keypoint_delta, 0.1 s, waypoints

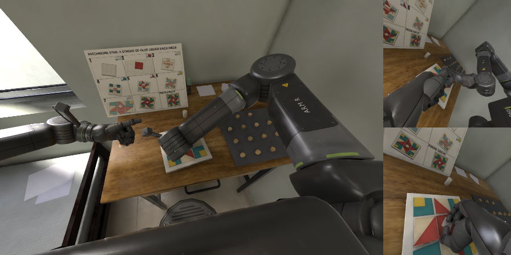R -36 482 280, -7 100 3, 32 0 95, 2, tips 17 33 106, 18 57 107, 6 44 74, -10 40 66, -21 39 59. L -183 364 217, 80 17 -58, -54 -21 -81, 0, tips 54 -100 78, 23 -47 56, 6 -37 54, -12 -35 50, -28 -37 61. Base. Head -10 52. Camera 1474, 0 79 61, 100 0 0

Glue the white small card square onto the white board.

R500502500501501504498501495t500501500i500499500m500500500r501500500l501500500 L501499500498502499498502499t500500500i500498500m500496500r500498498l500498498 B500500500 E500499
